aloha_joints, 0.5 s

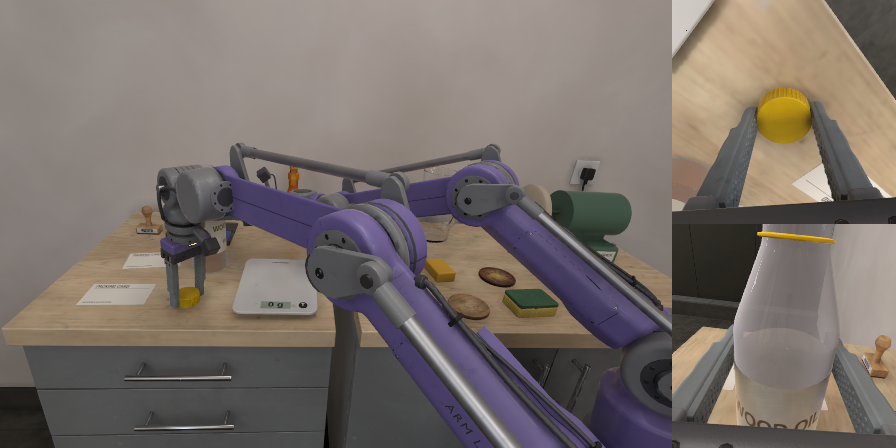R joints -3 53 104 93 47 82, 797 35 151, 65 76 -5, 76 -65 0, 73. L joints -4 53 87 -1 77 11, 685 135 21, 9 1 -100, -12 99 0, 46. Torso joints 288. Camera 61 446 469, 58 -72 -39, -76 -65 7
[-0.064, 0.931, 1.515, -0.026, 1.349, 0.185, 0.58, -0.045, 0.933, 1.823, 1.617, 0.818, 1.436, 0.91, 0.288]

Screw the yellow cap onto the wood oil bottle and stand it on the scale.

[-0.094, 0.736, 1.423, -0.062, 1.364, 0.592, 0.49, -0.041, 0.769, 1.828, 1.611, 0.839, 1.440, 0.82, 0.288]
